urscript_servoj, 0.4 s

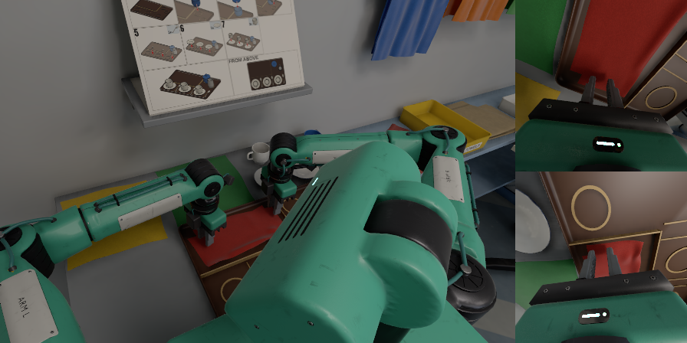R joints 92 52 -100 111 -92 81 -33, 544 -248 39, 0 1 -100, -100 -3 0, 22. L joints 82 16 -88 100 82 -91 10, 522 -27 40, 0 0 -100, -96 -29 0, 22. Torso joints 541. Base. Camera -21 170 774, 64 -40 -65, -47 -88 8
servoj([1.6052, 0.9034, -1.7524, 1.9335, -1.6107, 1.4094, -0.5678]) # right
rq_move(204) # right
servoj([1.4285, 0.2740, -1.5358, 1.7382, 1.4295, -1.5916, 0.1814]) # left
rq_move(204) # left
set_torso([0.541])
set_base([0.000, 0.000, 0.0000])

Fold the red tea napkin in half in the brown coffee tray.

servoj([1.6060, 0.9137, -1.7538, 1.9282, -1.6131, 1.4100, -0.5805]) # right
servoj([1.4256, 0.2842, -1.5198, 1.6989, 1.4316, -1.6017, 0.4048]) # left
set_base([0.000, 0.000, 0.0001])
